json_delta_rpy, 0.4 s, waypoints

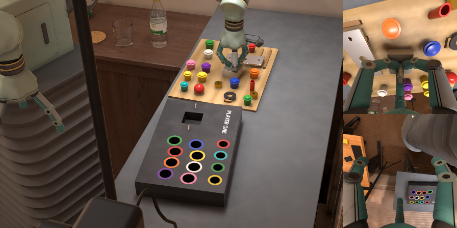R 305 -169 274, 0 0 -100, 0 100 0, 142, tips 0 -82 147, 71 41 147, -71 41 147. L 318 602 39, -1 0 -100, 68 -73 -1, 7, tips 0 13 133, 9 -5 133, -9 -5 133. Base. Camera 1208 -625 1022, -55 57 -61, 74 67 -5

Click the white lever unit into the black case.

{"right": {"position": {"x": 0.2, "y": 0.2, "z": 0.0}}, "left": {"position": {"x": 0.3, "y": -0.5, "z": 6.9}, "grip": 0.00, "thumb": {"thumb_x": 0.0, "thumb_y": -13.0, "thumb_z": -9.0}, "index": {"index_x": -16.3, "index_y": 9.2, "index_z": -15.1}, "middle": {"middle_x": 16.4, "middle_y": 9.4, "middle_z": -16.0}}, "base": {"forward": 0.0, "left": 0.1, "turn_left": 0.0}}
